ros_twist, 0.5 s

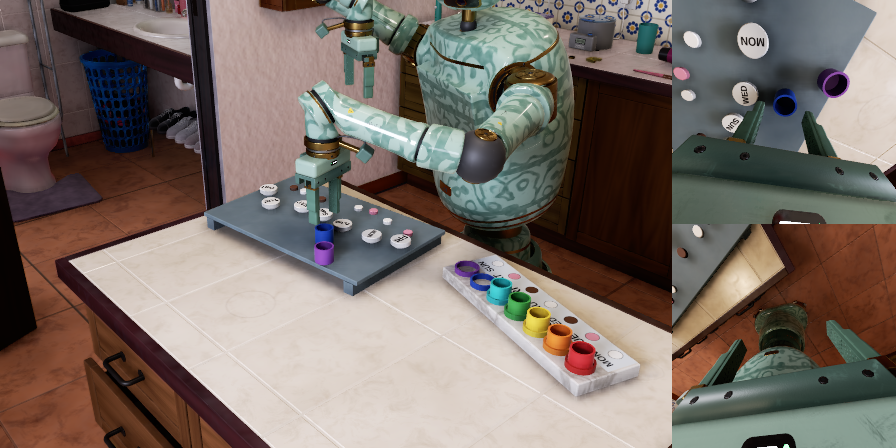R 355 -97 224, 0 0 -100, 0 -100 0, 110. L 570 276 98, 0 0 -100, 83 55 0, 52. Base. Camera 974 1478 701, -30 -84 -44, -94 34 -1

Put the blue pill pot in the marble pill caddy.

right_twist: {linear: {x: 0.000, y: 0.000, z: 0.000}, angular: {x: 0.00, y: 0.00, z: 0.00}}
right_gripper: {position: 0.110}
left_twist: {linear: {x: 0.003, y: 0.003, z: -0.063}, angular: {x: 0.00, y: 0.00, z: 0.00}}
left_gripper: {position: 0.052}
cmd_vel: {linear: {x: 0.000, y: 0.000}, angular: {z: 0.000}}
